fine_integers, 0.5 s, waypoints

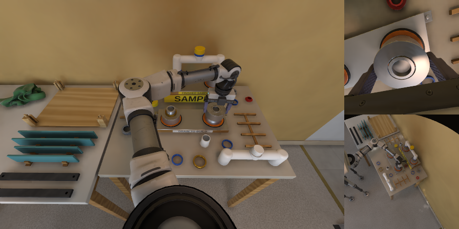R 763 -147 891, 0 1 -100, 3 -100 -1, 93. Base. Camera 248 9 1421, 66 8 -75, 11 -99 0
76343,-14725,89126,-31337,-451,6,9347,0,0,0

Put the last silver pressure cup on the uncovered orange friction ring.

76287,-14727,86146,-31335,-451,11,8900,10,-1,0
